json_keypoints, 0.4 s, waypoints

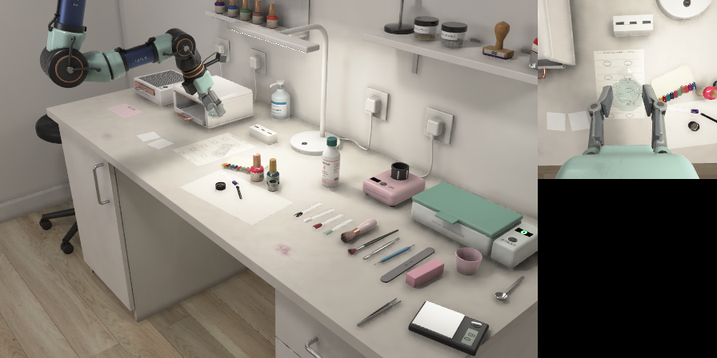R 289 -26 890, 44 0 -90, 0 -100 0, 48. Base. Camera -623 -1391 1511, 56 69 -46, 77 -64 -1
{"arm": {"points": [236.5, -24.9, 998.3, 289.3, 8.4, 890.3, 289.0, -59.4, 890.5]}, "base": [0.0, 0.0, 0.000]}

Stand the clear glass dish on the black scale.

{"arm": {"points": [236.5, -24.9, 998.3, 289.3, 6.5, 890.4, 289.0, -57.5, 890.6]}, "base": [-3.5, -15.5, 0.000]}
